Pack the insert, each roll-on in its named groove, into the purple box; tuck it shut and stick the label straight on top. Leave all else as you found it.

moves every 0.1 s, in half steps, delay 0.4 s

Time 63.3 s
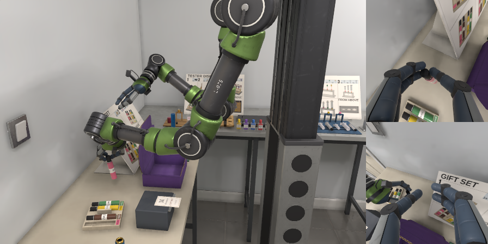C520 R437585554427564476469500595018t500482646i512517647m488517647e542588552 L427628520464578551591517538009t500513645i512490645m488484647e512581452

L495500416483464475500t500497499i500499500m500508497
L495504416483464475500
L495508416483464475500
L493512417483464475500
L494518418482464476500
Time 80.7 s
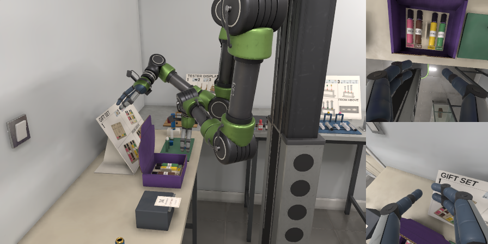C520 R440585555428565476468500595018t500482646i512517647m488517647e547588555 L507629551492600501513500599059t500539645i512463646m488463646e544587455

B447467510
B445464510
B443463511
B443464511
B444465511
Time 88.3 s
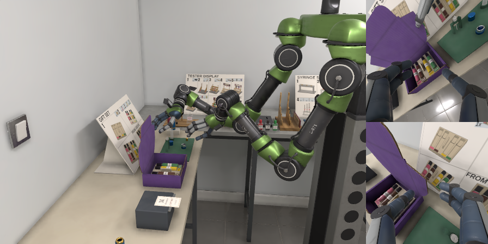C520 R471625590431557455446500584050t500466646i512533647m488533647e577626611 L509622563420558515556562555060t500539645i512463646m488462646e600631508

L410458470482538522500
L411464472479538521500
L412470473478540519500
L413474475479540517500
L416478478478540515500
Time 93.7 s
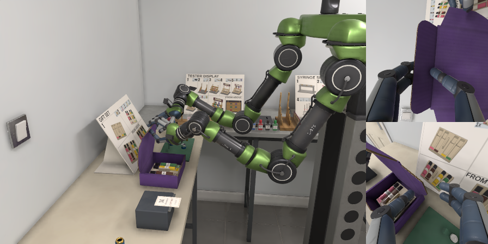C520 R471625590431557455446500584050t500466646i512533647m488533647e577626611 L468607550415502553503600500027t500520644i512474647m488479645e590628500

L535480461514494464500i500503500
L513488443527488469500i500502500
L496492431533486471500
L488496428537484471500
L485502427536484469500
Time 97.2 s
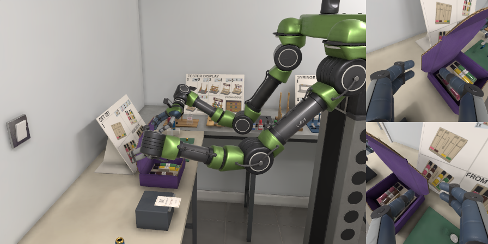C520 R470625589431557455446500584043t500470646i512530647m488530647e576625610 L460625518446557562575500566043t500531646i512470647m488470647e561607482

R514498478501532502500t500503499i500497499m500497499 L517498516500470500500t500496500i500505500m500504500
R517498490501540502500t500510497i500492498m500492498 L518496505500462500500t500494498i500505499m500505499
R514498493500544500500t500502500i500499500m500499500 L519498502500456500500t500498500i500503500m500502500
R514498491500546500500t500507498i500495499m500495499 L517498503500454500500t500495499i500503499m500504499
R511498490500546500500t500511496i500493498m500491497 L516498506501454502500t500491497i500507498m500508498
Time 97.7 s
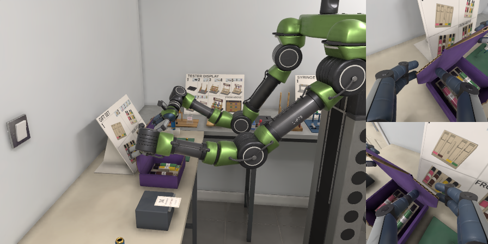C520 R465625581428558461453500588030t500476645i512523646m488524646e577627606 L456626526444558559573500569032t500525645i512476647m488476646e562609486

R513498489498546501500 L515498508501454502500t500488496i500509497m500510497
R513498489498546501500t500508498i500495499m500491498 L515498508501454502500t500491497i500506498m500509497
R512498488500546500500t500501501i500500501m500494499 L516498510500452500500t500496499i500502500m500508498
R512498483501546502500t500497502i500502501 L515498513500452500500t500501501i500499501m500506499
R510498480501546502500t500495502i500503501m500496499 L516496515501454502500t500503502i500497502m500504500
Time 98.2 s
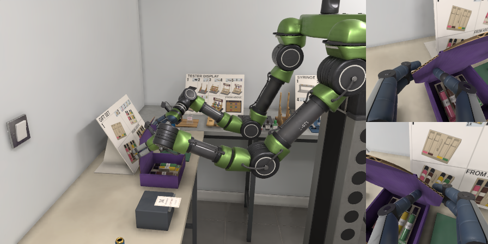C520 R467625580420558485482500598016t500485643i512515644m488521646e587631601 L459625526429558539549500587020t500517644i512483645m488478646e574620490

R509498478499540503500t500494502i500503501m500497499 L515496517501460502500t500505502i500497501
R508498479498536501500t500495502i500503501 L515496517501466502500t500505502i500497501m500504499
R506498480500530500500t500496502i500503501m500496500 L513498518500470500500t500504502i500497501m500504499
R505498478500524500500 L512498521500474500500t500503502
R502498468500518500500t500497501m500496499 L512498530500480500500t500503501m500504499
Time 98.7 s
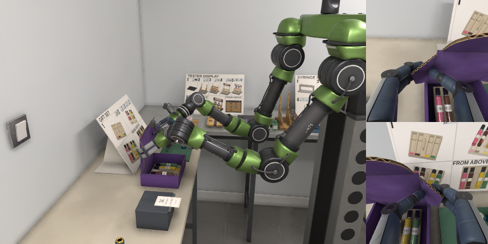C520 R469625578419558512514499599014t500487643i512515645m488522646e593633596 L461625527420558514518501598015t500513643i512485645m488478647e583626495

R501498460500514500500 L512498539501486502500
R499498465i500501500 L509500533i500499500
Rt500496500i500501500 Lt500504500i500498500
R501500488t500496501 Lm500507498
Rm500493499 Lm500508498
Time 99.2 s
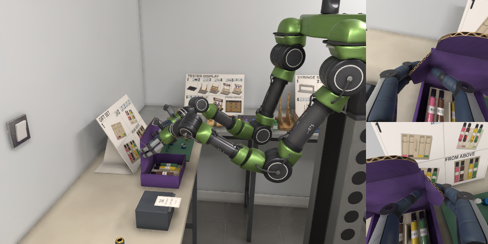C520 R470625574422557526532500595023t500482645i512519646m488526648e593633593 L463625531418557499499500600023t500518645i512482646m488474648e587627499

Rm500492498 Li500502499
R502498499500500500500i500496499m500492498 L502498499500500500500i500503499m500509498
Rm500492498 Lm500509498
Ri500496499m500492498 Lm500509498
R502498499i500496499m500492498 Li500503500
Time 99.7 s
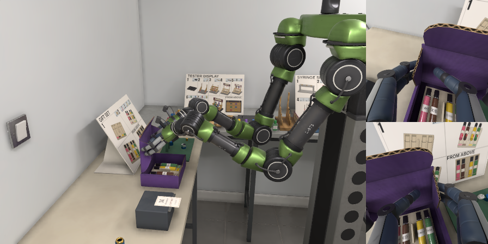C520 R469625571423557529535500594029t500478646i512524647m488525647e592633592 L464625534418557497496500600029t500522645i512477647m488475647e588627500

Ri500496499m500492498 Lm500508498
Ri500496499m500492498 Lm500508498
Ri500496499
Ri500496499 L503498505
R503500496500498500500m500493498 L502498508499502498500i500501499
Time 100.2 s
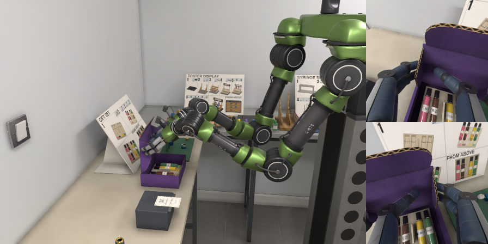C520 R469625571423557529535500594027t500478646i512522647m488522647e592633592 L464625533418557496496500600027t500522645i512479647m488478647e588627500

Rm500493497 L500498509
Lm500507497
R501500497
L502498504500502500500
Lm500506498
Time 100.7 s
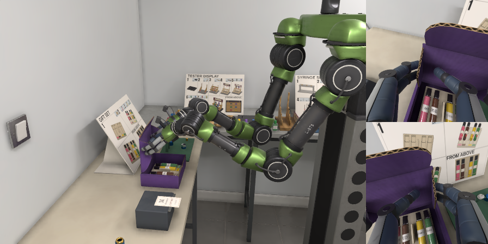C520 R469625571423557529535500594026t500478646i512521647m488521647e592633592 L464625534418557497496500600026t500522645i512479647m488479647e588627500

Rm500495499
Rt500506500i500498500m500499500 Lt500496501i500501500m500502500
Ri500499500m500501501 Li500499500m500499500
Rt500506500i500499500 Lt500496500
Rt500506500i500499500 Lt500494500
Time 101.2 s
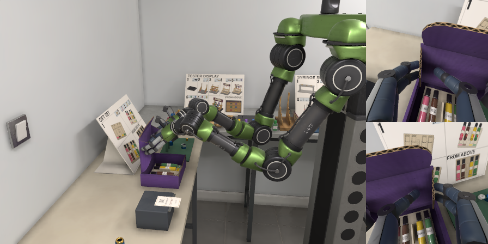C520 R469625571423557528535500594025t500478646i512521647m488519646e592633592 L463625534418557497496500600026t500522645i512479646m488480646e587627500

Rt500506500 Lt500494500m500501500
Rt500506499 Lt500495500i500501500m500501500
Rt500506499m500498499 Lt500494500
Rt500505500 Lt500494500i500501500
Rt500504500 Lt500495500
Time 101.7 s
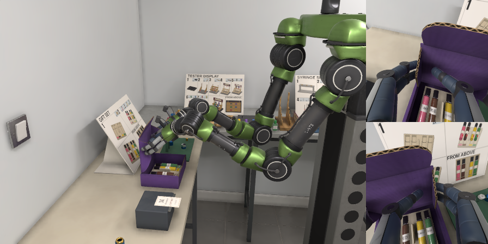C520 R469625571423557528535500594019t500486646i512522647m488523647e592633592 L463625534418557497496500600022t500515646i512476647m488476647e587627500

Rt500499500i500497499
Rt500502498i500494498m500494498 Lt500497498i500505498m500505498
Rt500507496i500490497m500491497 Lt500493496i500508498m500509498
Rt500512494i500487496m500487496 Lt500489493i500512496m500513496
Rt500509495 Li500512497
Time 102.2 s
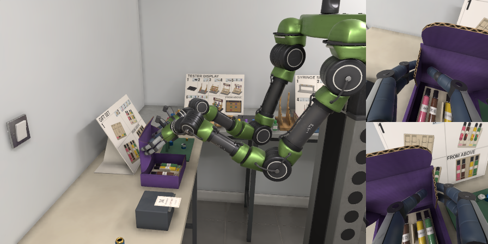C520 R469625571423557528535500594013t500493645i512522647m488523647e592633592 L464625534418557497496500600016t500508646i512476647m488475647e587627500

Rt500506497i500489496 Lt500494497i500511497m500511497
Rm500492498
R507500497500498500500t500503499i500490497 L508500503
R522506496502496504500 L522506500500506504500t500497499i500509497
R539514494504492509500t500504499i500490497 L538512495499510512500
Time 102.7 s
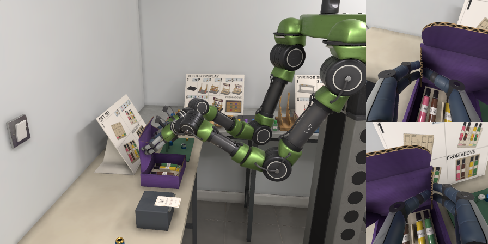C520 R469625571423557528535500594000t500501641i512518646m488517645e592633592 L463625534418557497496500600000t500498640i512481646m488482646e587627500

R552522493505486515500i500490497m500492497 L549520492500516518500t500496499
R556528493507482519500t500505498 L556528491501518520500i500510497
R556532493506480522500i500489497m500491497 L554532492501520521500
R552536493505478520500 L551536491501522521500m500508498
R548542495504476518500m500492498 L547540491501526520500t500495497
R547546495504474518500 L547546491502526519500m500507498
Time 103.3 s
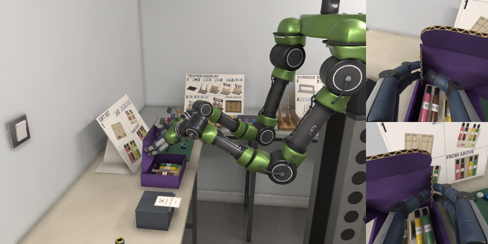C520 R475627570418552526530500595000t500501642i512518646m488516646e602636595 L469627533414552501501500600000t500498641i512481646m488483646e596631497

R547554495503474516500t500506497 L544554490503526516500
R545562496502476514500m500493497 L542560491503524516500
R539564499502482513500 L537562489503518512500
R531558501501488511500 L529558491503512510500
R521540501 L518540496
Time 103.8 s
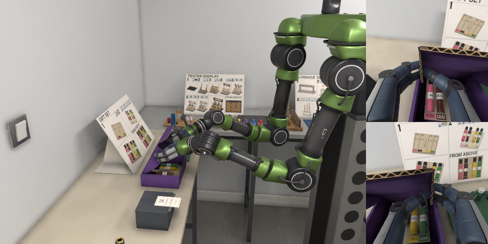C520 R485633569409538514515500599000t500501642i512518646m488515646e620638600 L479633531409538515516500599000t500498641i512480646m488483646e610636493

Li500509498
R504510498
hold
hold
Ri500492497
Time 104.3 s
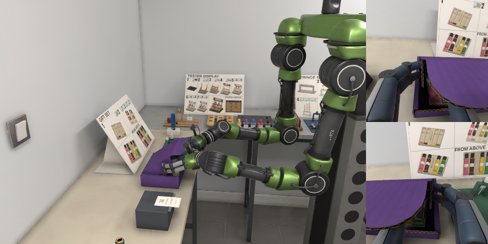C520 R491643569405531506506500600000t500500642i512517646m488516646e629637602 L485643529408531524525500597000t500499641i512482645m488483646e617637491

R502502499t500503498i500496499m500497499 L503502501t500495498i500507499m500505498
R503502501t500499500i500500501m500501500 L502502499t500497498i500506499m500504498
R502502504t500498500i500501500m500502500 Li500505499
R503502505t500497500i500503500m500502500 Lt500498498
R508502507t500496500i500504499m500503499 Lt500498499i500504499m500504499
R518500505t500485502i500509500m500508500
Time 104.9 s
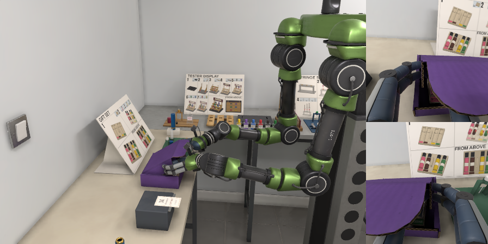C520 R491644569405530506506500600000t500500642i512517646m488516646e629637602 L485644529408531524526500597000t500499642i512481646m488483646e617637491

R536498505t500474502i500516500m500517500 Li500503500m500503499
R553498504500498500500t500468503i500523501m500524501
R571498508500492500500t500467501i500527500m500527500
R577498518500484500500t500469501i500528500m500528500
R572494543500474500500t500476500i500521500m500521500
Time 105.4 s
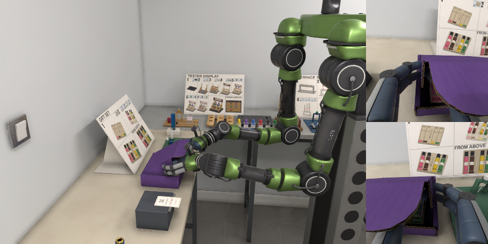C520 R493644570405531505505500600016t500490643i512524646m488523646e632637602 L485644529408531525526500597000t500499642i512482646m488482646e617637491

R558486570500466500500i500511500m500511500
R535470587498460501500i500501500m500501500 L500500500
R516454594498458501500
R493434583499456503500t500499500
R478422566500458500500 Lt500497499
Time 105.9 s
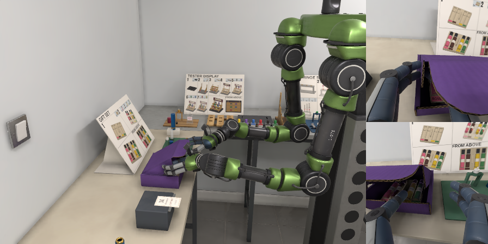C520 R506644575405532496496499600097t500445646i512560647m488559647e645635601 L485644529408531525526500597000t500499642i512482646m488482646e617637491

R461424534498466487500
R449434504499474474500
R440448477498480463500
R435458462498484459500
R431468449497484457500
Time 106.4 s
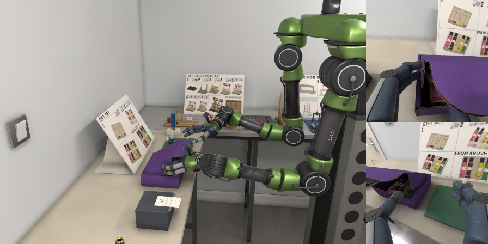C520 R507633590410531468467501594100t500441646i512559647m488558647e628637598 L485644529408531525526500597000t500499642i512482646m488482646e617637491

R427478440497484457500
R423490432499484456500
R422500424500484458500
R421510418502484457500
R421518414502484457500
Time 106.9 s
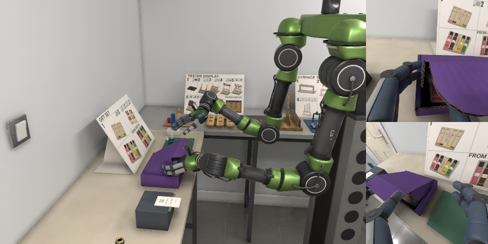C520 R495625584426551456456513589100t500441646i512559647m488558647e600635605 L485644529408531525526500597000t500499642i512482646m488482646e617637491

R422526411502484457500
R423534408504484458500
R424544410504484458500
R428548415505484460500
R438546426503486465500
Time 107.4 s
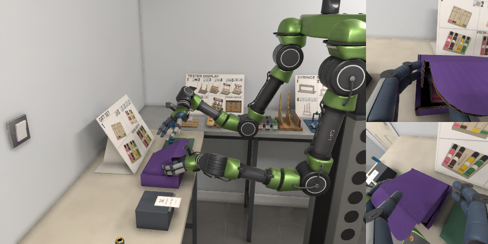C520 R479627568451571449452527583100t500441646i512559647m488558647e574625604 L485644529408531525526500597000t500499642i512482646m488482646e617637491

R452538441502490472500
R471526463503494483500
hold
hold
hold
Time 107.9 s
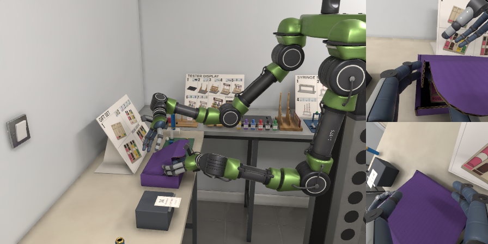C520 R464636551479582447452539579100t500441646i512559647m488558647e551607597 L485644529408531525526500597000t500499642i512482646m488482646e617637491

hold
hold
Lm500503500
R503500501
R504514500
